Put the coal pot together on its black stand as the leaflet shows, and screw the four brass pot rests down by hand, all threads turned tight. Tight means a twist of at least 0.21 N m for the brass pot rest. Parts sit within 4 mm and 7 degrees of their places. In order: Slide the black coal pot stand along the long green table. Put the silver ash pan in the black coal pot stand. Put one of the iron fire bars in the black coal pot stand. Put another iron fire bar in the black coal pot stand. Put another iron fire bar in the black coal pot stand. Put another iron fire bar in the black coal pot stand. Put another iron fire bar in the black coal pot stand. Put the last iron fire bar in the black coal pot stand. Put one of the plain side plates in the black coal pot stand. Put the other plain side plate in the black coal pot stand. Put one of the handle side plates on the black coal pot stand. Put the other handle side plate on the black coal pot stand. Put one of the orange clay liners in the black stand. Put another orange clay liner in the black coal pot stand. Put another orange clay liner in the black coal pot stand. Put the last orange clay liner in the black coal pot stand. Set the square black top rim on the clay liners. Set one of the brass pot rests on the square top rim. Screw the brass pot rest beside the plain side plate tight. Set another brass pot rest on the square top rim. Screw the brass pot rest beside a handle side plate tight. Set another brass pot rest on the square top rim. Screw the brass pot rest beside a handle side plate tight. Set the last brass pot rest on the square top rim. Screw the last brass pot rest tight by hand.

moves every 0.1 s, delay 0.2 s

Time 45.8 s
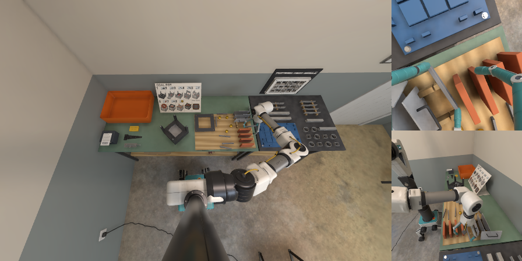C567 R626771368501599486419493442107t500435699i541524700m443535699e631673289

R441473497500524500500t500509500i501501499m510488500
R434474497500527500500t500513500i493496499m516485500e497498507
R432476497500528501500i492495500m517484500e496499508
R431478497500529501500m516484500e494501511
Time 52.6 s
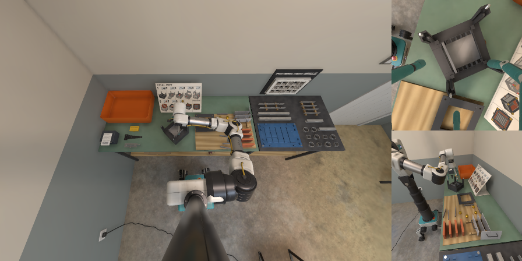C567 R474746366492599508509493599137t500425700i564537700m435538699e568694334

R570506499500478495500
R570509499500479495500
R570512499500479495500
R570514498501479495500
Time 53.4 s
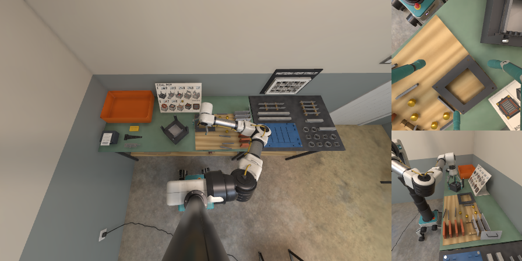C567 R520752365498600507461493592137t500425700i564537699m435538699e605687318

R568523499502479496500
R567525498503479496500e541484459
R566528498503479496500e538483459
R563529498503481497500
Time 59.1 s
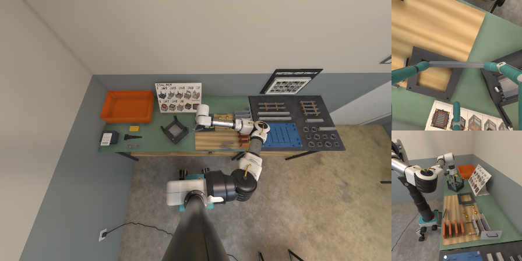C567 R501749368495599512401493511111t500432699i556534700m454526701e589684330

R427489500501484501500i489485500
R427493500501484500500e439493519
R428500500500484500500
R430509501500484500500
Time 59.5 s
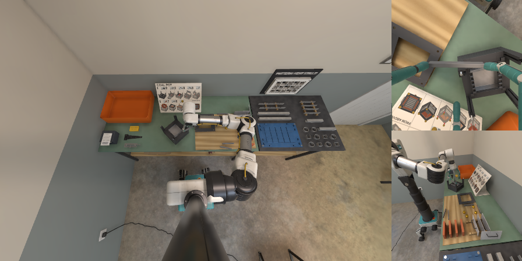C567 R478745368492599511400493493111t500432699i556533700m454526701e569683338

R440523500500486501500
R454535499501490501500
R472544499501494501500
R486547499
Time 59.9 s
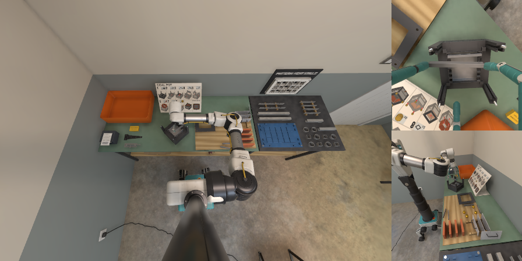C567 R457750369491599509403493476111t500432699i556533700m454526701e551684340

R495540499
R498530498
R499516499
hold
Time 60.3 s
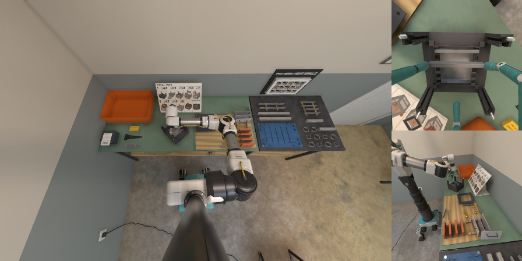C567 R452764369490599509404493473111t500432699i556533700m454526701e548691337

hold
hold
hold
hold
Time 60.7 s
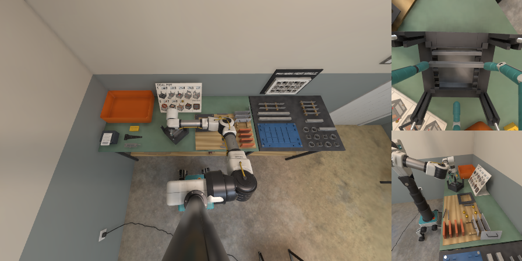C567 R452767369489599510404492473111t500432699i556533700m454526701e548692337

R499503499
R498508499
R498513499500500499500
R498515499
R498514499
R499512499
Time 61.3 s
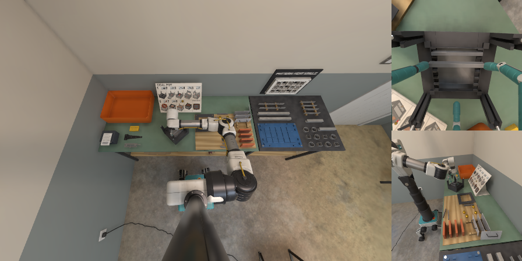C567 R452770369490599510404493473111t500432699i556533700m454526701e547693336

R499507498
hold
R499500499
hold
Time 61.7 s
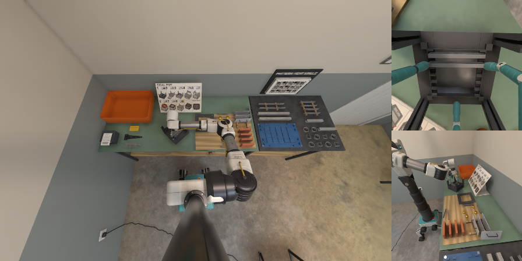C567 R452774369490599510404493473111t500432699i556533700m454526701e547695335

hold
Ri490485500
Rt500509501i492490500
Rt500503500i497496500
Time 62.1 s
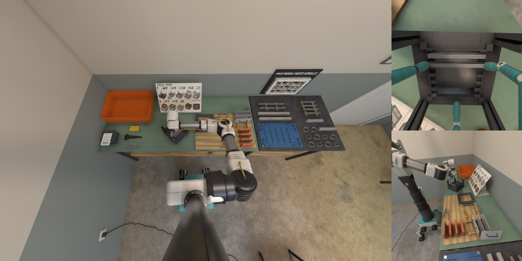C567 R452774369490599510404493473111t500432699i556533700m454526701e547695335

Rt500499500i501500500
Rt500498500i501500500m499501500
R499497499t500498500i501500500m498501500
R499491499t500498500i502501500m497502500
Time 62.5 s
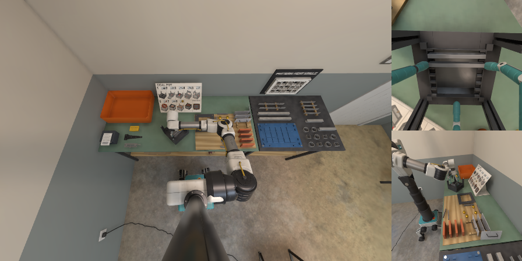C567 R452774369490599510404493473113t500431699i558535700m454526701e547695335

R500483499t500498500m497502500
R503470500t500493500i507504500m489507499e507484507
R509458502500498500500i506503500m484509499e513478510
R524453506500494500500t500497500i503501500e527474510
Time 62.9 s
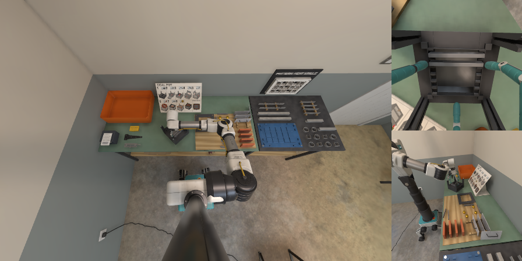C567 R452771369490599510404493473120t500428699i560536700m451528701e547693336

R540454511500490500500t500502500
R556464516500486500500t500502500m498501500
R565475519499484500500
R570487521499483499500
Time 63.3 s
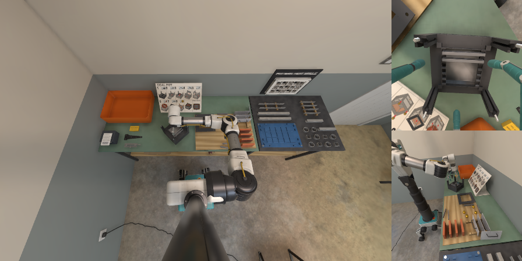C567 R461757372489599510406493466137t500425699i565538700m436537700e559685339

R572495521500482499500
R572502521500482499500
R572506521500482500500
R572510521500482500500e550491482
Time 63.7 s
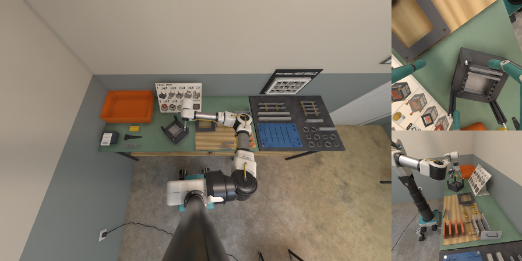C567 R483753378488599507415493449137t500425699i565538700m435537700e578681336

R572514521500482500500
R571517521500482499500
R570520521500482499500
R569524521500483500500
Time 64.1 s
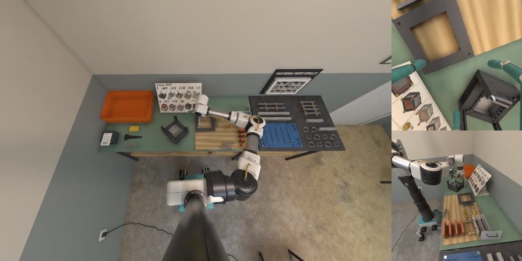C567 R506757385486599504427493432137t500425699i565538700m435537700e593678329

R568527520500483500500
R562530518500485500500
R554530516501486499500
R539527511501490499500e506504494
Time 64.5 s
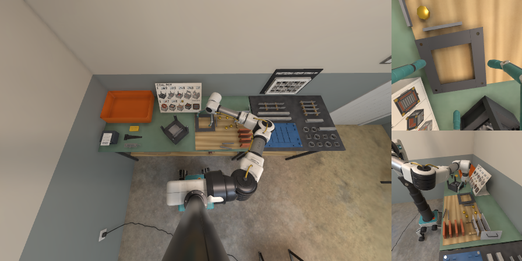C567 R529765392486599501441492419137t500425699i565538700m435537700e601679324

R524523506
R511514503
R504506500500499500500
hold
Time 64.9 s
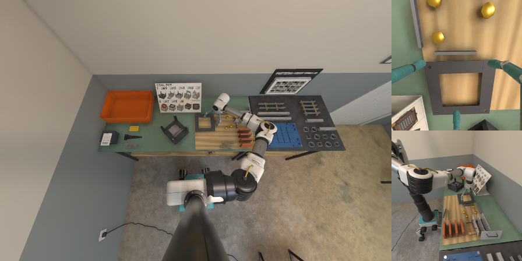C567 R541774396486599500450493413137t500425699i565538700m435537700e603681322

R499499499
hold
hold
R499506499
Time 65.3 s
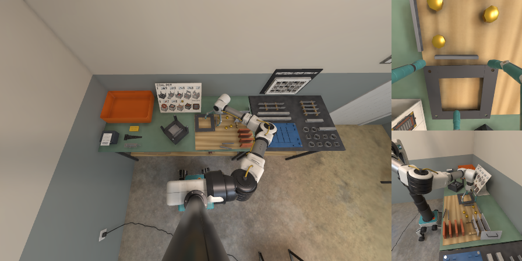C567 R542775396486599499451492413137t500425699i565538700m435537700e603681322

R499513499
R499523499
R499528499
R500527499
R500522499
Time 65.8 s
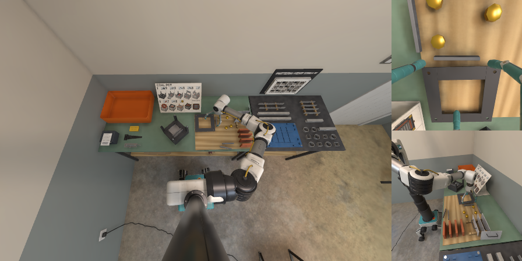C567 R542780396486599499451492413137t500425699i565538700m435537700e601684322

R499514498
hold
R499501499
Rt500503500i498498500m502499500
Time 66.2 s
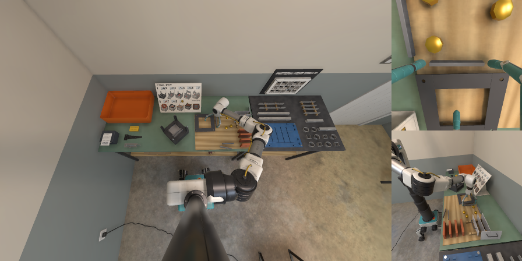C567 R542787396486599499451492413137t500425699i565538700m435537700e599687322

Rt500509500i493496500m507496500
Rt500513500i490494500m510495500
R499499499t500505500i491495500m510495500
R499499499t500503501i495496501m503498501
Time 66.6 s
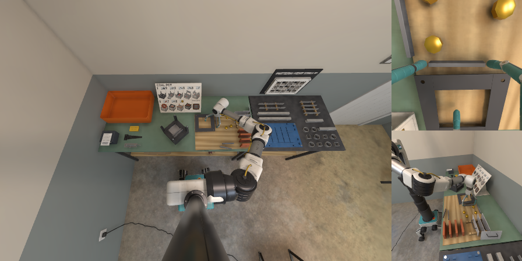C567 R542788396486599499451492413125t500432699i560535700m440534700e599687322

Rt500507501i491492501m505496501
Rt500512501i487489501m509494501
Rm509495500
Rt500515500i486486500m508496499
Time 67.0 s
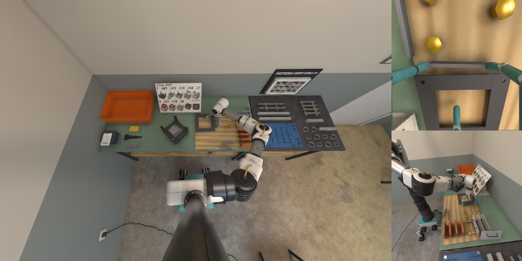C567 R542788396486599500451493413116t500433700i557535700m448529701e599687322

hold
Ri487484500
hold
Rt500512500i489483500m499500500
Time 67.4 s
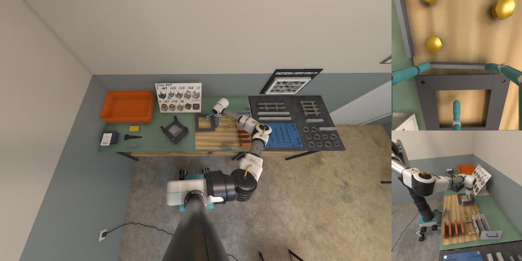C567 R542788396486599500451493413107t500435700i556537700m458524700e599687322

R499495499t500511500i490484500m497501500
R499489499t500510500i491485500m497502500
R499479499
R499467499t500512500i488484500m501500500
R495454498501501500500t500513500i486483500m503498500e511479501
R489442496500503500500
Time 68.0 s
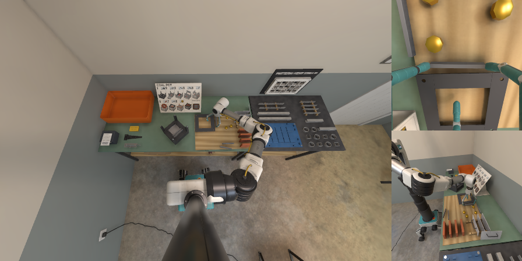C567 R542784396486599500451492413110t500435699i557536700m455526700e601685322

R478437493500505500500
R464439489500508499500t500511500i488484500m499501500
R452446486500511499500t500510500i491486500m496502500
R443454484499513499500t500508500i492487500m495503500
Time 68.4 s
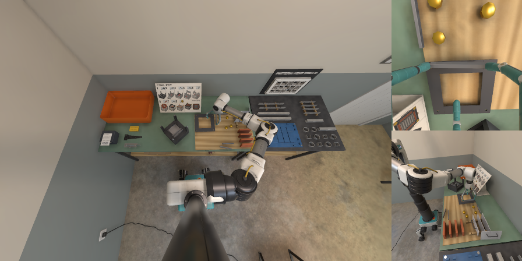C567 R537767395485599501448493415107t500435699i557536700m458524700e603677323

R438462483499514500500i492488500m495503500
R435469482499515500500t500512500i487485500m501499500e473494519
R432476481500516500500i485484500m505497500e468496520
R431480480500516500500t500513500
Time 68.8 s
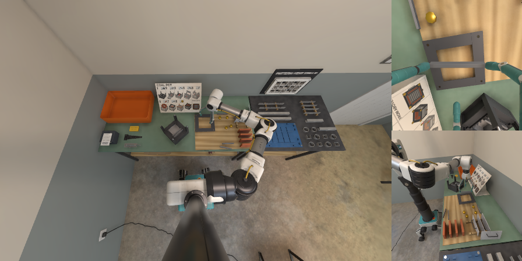C567 R520752391486599503436493424112t500435699i558535699m453527700e597674328

R429485480500516500500t500513501
R429489480500516500500t500510500i488486500m498501500
R428494480500517500500t500508501i491488501m494503501
R428498479500517500500t500506501i493490501m493504501
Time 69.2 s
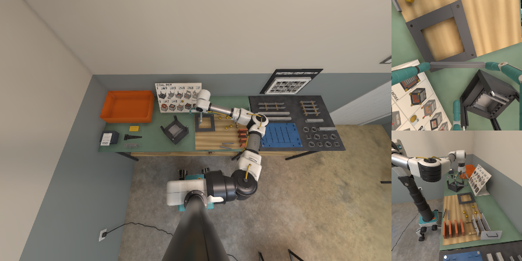C567 R498746385487599505423493437108t500435699i558535699m458524700e583675335

R429504480500517501500t500508501i491489501m497502500
R429509480500516501500t500512500i485485500m505498499e444510510
R432518480500516500500t500513500i484484500m507496499
R434526481501515500500
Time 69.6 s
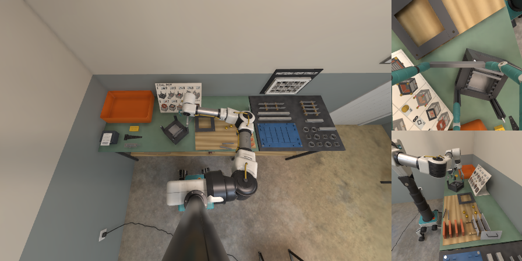C567 R475746379488599507412493452113t500435699i558535699m452527700e566678340

R443535483501513500500
R455542487501511501500t500512500i487485500m499501500
R470541491t500510500i489486500m497502500
R483534495500504501500t500509500i491487500m495503500
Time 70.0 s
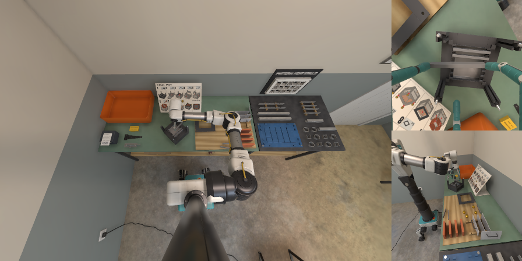C567 R455756374490599509406493467108t500435699i558535699m458524700e549684340

R492522497t500508500i491488500m495503500
R497511498t500510500i488486500m500500501
Rt500512500i485484500m504497500
Rt500513501m505497500
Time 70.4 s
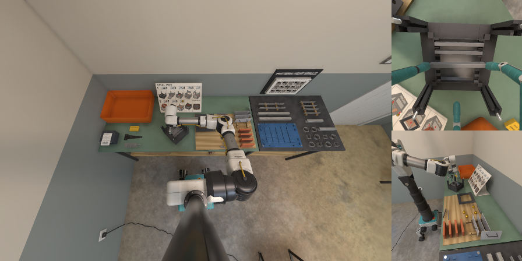C567 R450766373490599509404492472112t500435699i558535699m453527700e545689338

hold
Rt500511501i488485501m499501500
R499499499t500509500i490487500m497502500
Rm496503500
R499500499500500499500t500511500i488486500m499500500
Rt500513501i486484501m503498500
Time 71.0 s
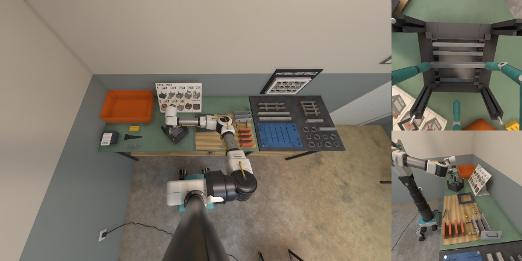C567 R449767372489599509404492472111t500435699i558535699m455526700e545689338

Rm504498500
Rt500513500
hold
Rt500512500
Rt500510500i488485500m498501500
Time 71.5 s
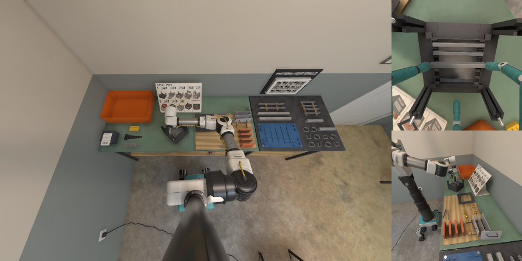C567 R449767372490599509404493472108t500436699i558535699m458525700e544689338

R499499499t500508500i491487500m495503500
R499503499500501500500t500507500i492489500m494503500
R500507500500502500500t500508501i490488501m497501500
R500512500t500512501i485485501m504498500
R500515500500502500500t500513501i484484501m506497500
R499515499500502500500i485484500
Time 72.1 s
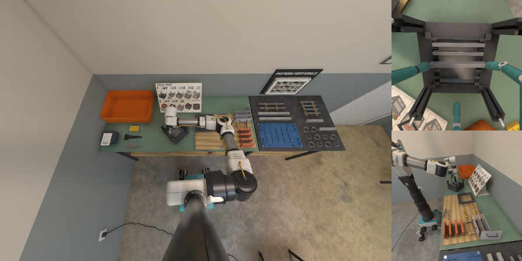C567 R449769373490599509404493473112t500435699i558535699m453527700e544690337

R499512499
R499507499
Ri487484500m499500500
Rt500512500i488485500m498501500
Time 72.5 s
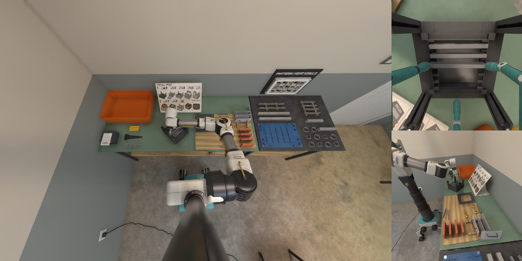C567 R450774373490599509403493475108t500435699i557535700m458524700e543693336

Rt500511500i489485500m497501500
Rm498501500
Rt500512500i488484500m501500500
Rt500506500i494492500m501500500
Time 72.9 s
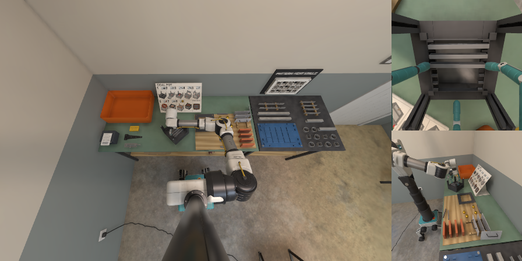C567 R449774373490599510403493475109t500435699i558535699m456525700e543693336

Rt500500501i499500500
R499498499t500499500i501500500m499500500
Rt500499500i501500500m498501500
R499494499t500498500i502500500m497501500
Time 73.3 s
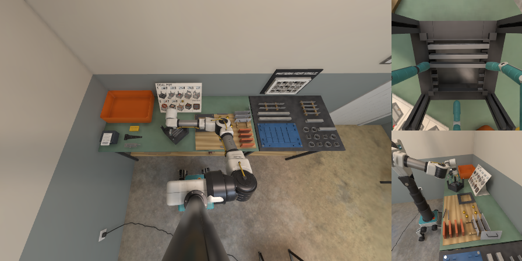C567 R450774373490599510403493475111t500434700i559537699m457525700e543693336

R499488499t500497500i502501500m497502500
R501477500t500495500i504502500m494504500
R504464502500501500500t500491500i509504500m485509500e507481508
R515455505500505499500t500494500i507503500m483510499
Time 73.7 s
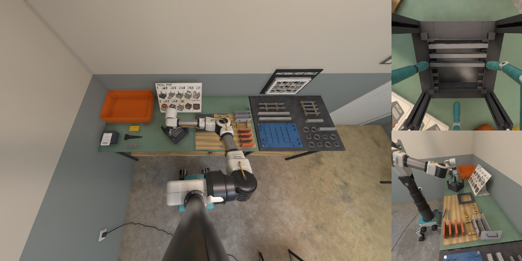C567 R450771373490599510403493475119t500430699i562538699m452528700e544692337

R530451507500509499500t500499500i503500500
R547455509499513499500i498498500
R559464508499516499500i497498500
R567475505499518499500i497498500
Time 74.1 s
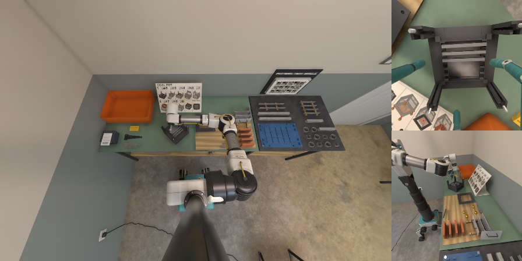C567 R458757375491599510402493483139t500425699i568539699m436537699e552685340

R571484500498519499500e561494492
R573491495498519499500
R574496490498519499500
R573500486498519499500
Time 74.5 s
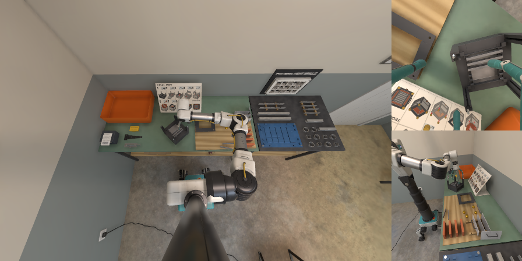C567 R480751376494599511400493504137t500425699i565537699m436537699e571683337

R572502483499518499500
R572505480499518499500
R571507476498517499500
R570509474498516499500e559495462
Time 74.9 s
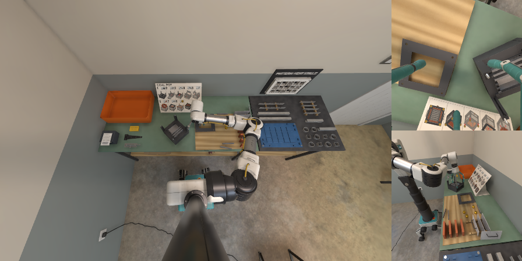C567 R504751372496599511403494525137t500425699i565537699m436537699e592684329

R569511471498516499500
R568513469498515499500
R567515467498515499500
R566516466499515499500
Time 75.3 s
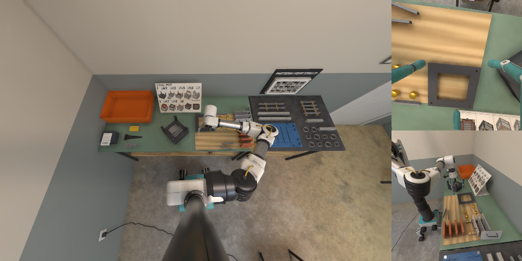C567 R527755363498600509409495542137t500425699i565537699m436537699e610682315

R565518464499514499500
R564521462499514499500
R562523461499513500500
R557527462499512500500
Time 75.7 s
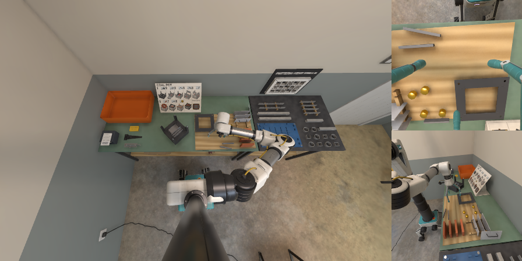C567 R549761352500600508418496556137t500425699i565537699m436537699e625679298

R550530464499510500500
R539530470499508500500
R525526480
R513519489
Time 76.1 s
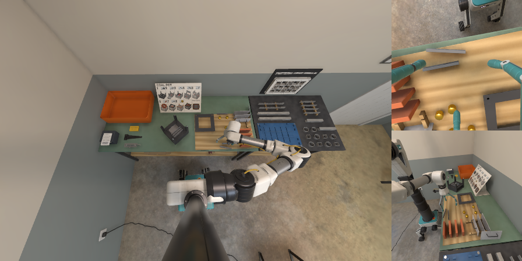C567 R566771340501600507425496566137t500425699i565537699m436537699e634674282

R505510495500501499500
hold
hold
hold
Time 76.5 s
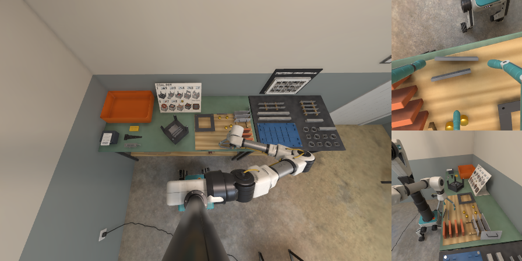C567 R569776338501600507427496568137t500425699i565537699m436537699e635674279

R499506499
R498514500
R498523500
R498528500e497508504
R499527499
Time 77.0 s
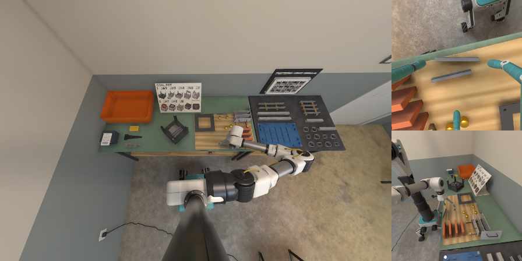C567 R569779338502600507427497568137t500425699i565537699m436537699e635676280

R499522499
R499514499
hold
hold
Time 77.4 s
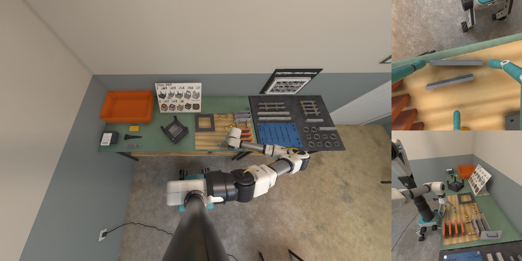C567 R569787338502600507427497568137t500425699i565537699m436537699e633679281

Rt500503500i497498500m503498500
Rt500509500i492496500m508495500
R500499499t500512500i489494500m511493500
Rt500502500i497498500m503498500
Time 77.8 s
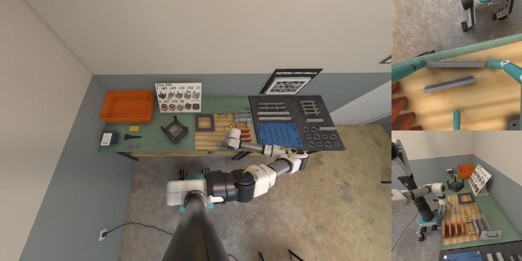C567 R569788338502600507427497568132t500427699i563536699m437536699e633679282

Rt500503501i494495501m505497501
Rt500508501i489491501m509495501
R499499499t500511501i487490501m512494501
Rt500515500i485488500m512494500
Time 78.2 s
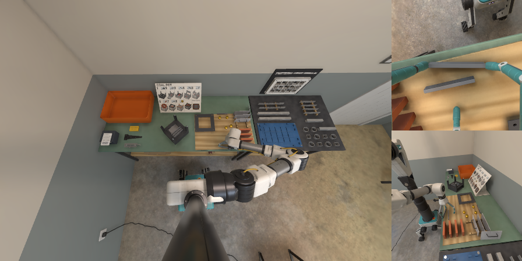C567 R569789338502600507427497568118t500432700i557535699m446531700e633679281

Rt500515500i485486500m508495499
Ri486484500
Rt500512500i488483500m500499500
Rt500509500i492485500m496503500
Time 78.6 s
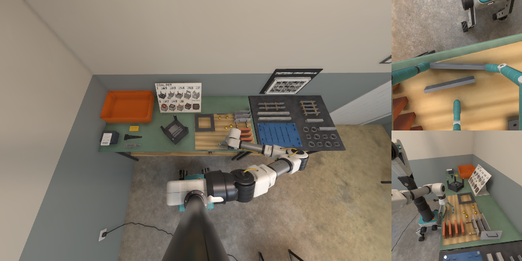C567 R569789338502600507427497568105t500435700i554537699m460523699e633679281

Rt500507500i495487500m493504500
R499495499t500505500i497490500m491505500
R499489499t500508500i493488500m497502500
R498478501t500512500i486485500m505497500
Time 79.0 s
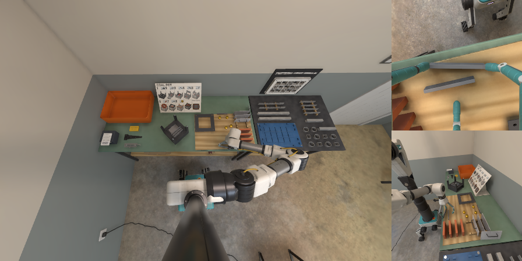C567 R569788338502600507427497568112t500434699i557535699m454527699e633679281

R495467503500499500500t500514500i484484500m509495500
R487458511500498500500
R476454523500496500500t500512500i486484500m502499500
R464455534499494500500t500509500i490486500m496502500
